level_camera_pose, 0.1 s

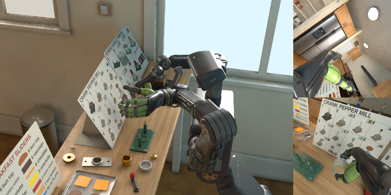R -18 1172 1706, -2 91 -42, -100 0 5, 51, tips 15 13 124, 23 79 125, 6 79 125, -10 40 59, -21 40 53. L -68 754 1125, -98 -17 4, 2 9 100, 96, tips 15 12 123, 21 -106 124, 4 -106 125, -13 -107 122, -28 -104 102. Base. Camera 1291, 0 56 83, 100 -1 0
R496793676498591458400500505051t500500500i500500500m500500500r500500500l500500500 L483689531402483504502509600096t500500500i500500500m500500500r500500500l500500500 B500500500

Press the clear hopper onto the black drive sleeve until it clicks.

R498785686489591459403500525036t500523496i499489499m500489498r500501498
